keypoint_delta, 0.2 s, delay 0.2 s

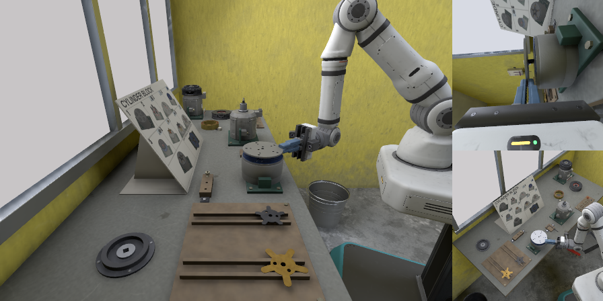R 168 277 645, -82 -4 -57, -4 100 -1, 4. Base. Camera 369, 0 40 92, 100 1 0

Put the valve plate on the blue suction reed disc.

R500496501500515500502506500 B500500500
